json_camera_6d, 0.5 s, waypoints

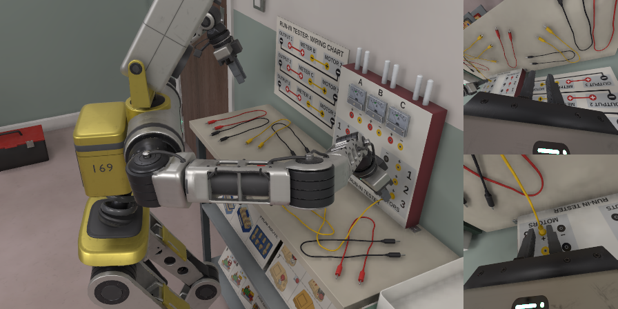R 388 100 1191, 54 56 63, -42 -47 78, 23. L 30 -244 1461, 47 80 38, 19 -51 84, 23. Base. Camera 798, -1 -85 -52
{"right": {"position": [0.388, 0.100, 1.191], "rotation": [-0.730, 0.683, 0.023, -0.417, -0.471, 0.777], "gripper": 0.023}, "left": {"position": [0.030, -0.244, 1.461], "rotation": [-0.862, 0.323, 0.391, 0.187, -0.514, 0.837], "gripper": 0.023}, "base": [0.000, 0.000, 0.000]}

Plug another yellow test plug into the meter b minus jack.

{"right": {"position": [0.317, 0.094, 1.205], "rotation": [-0.574, 0.797, -0.188, -0.706, -0.365, 0.607], "gripper": 0.023}, "left": {"position": [0.030, -0.244, 1.461], "rotation": [-0.862, 0.323, 0.391, 0.187, -0.514, 0.837], "gripper": 0.023}, "base": [0.000, 0.000, 0.000]}
